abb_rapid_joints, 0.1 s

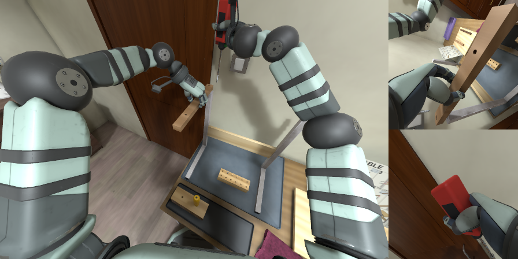R joints 103 17 121 69 41 42 -2, 707 -13 728, 64 76 -10, 77 -64 4, 6, tips 17 28 100, 17 50 102, 4 43 101, -10 51 101. L joints 138 6 13 67 -52 -55 -63, 556 38 509, 28 -10 -95, 34 94 0, 23, tips 11 -19 104, 19 -54 105, 5 -55 105, -8 -36 47. Torso joints 832. Base. Head 6 48. Camera 136 7 823, 66 7 -74, 10 -100 0
T_ROB_R: MoveAbsJ [103.1,17.1,121.1,69.1,41.0,42.3,-2.4], vmax, fine, tool0;
T_ROB_R: g_MoveTo 6.0;
T_ROB_R: Set_thumb [17.0,27.8,100.2];
T_ROB_R: Set_index [17.2,49.7,101.8];
T_ROB_R: Set_middle [4.4,43.2,101.3];
T_ROB_R: Set_ring [-10.4,50.5,101.0];
T_ROB_L: MoveAbsJ [137.6,6.0,13.1,66.7,-51.8,-54.7,-63.2], vmax, fine, tool0;
T_ROB_L: g_MoveTo 23.0;
T_ROB_L: Set_thumb [11.0,-18.9,104.1];
T_ROB_L: Set_index [18.9,-54.4,105.1];
T_ROB_L: Set_middle [5.4,-54.7,105.1];
T_ROB_L: Set_ring [-8.4,-35.8,46.9];
Set_torso [831.6];
Set_base [0.0,0.0,0.0];
Set_head [5.5,47.8];

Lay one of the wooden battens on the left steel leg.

T_ROB_R: MoveAbsJ [103.3,17.0,121.3,69.2,41.4,42.4,-2.3], vmax, fine, tool0;
T_ROB_R: g_MoveTo 0.0;
T_ROB_R: Set_thumb [21.0,61.8,81.2];
T_ROB_R: Set_index [16.7,27.5,91.6];
T_ROB_R: Set_middle [3.7,39.7,99.7];
T_ROB_R: Set_ring [-10.1,46.9,99.9];
T_ROB_L: MoveAbsJ [134.0,5.5,14.6,62.2,-50.9,-55.3,-63.1], vmax, fine, tool0;
T_ROB_L: g_MoveTo 7.8;
T_ROB_L: Set_thumb [18.2,-66.4,75.4];
T_ROB_L: Set_index [16.5,-29.2,93.1];
T_ROB_L: Set_middle [3.8,-30.3,90.9];
T_ROB_L: Set_ring [-8.3,-35.8,46.9];
Set_base [-0.1,0.0,0.0];
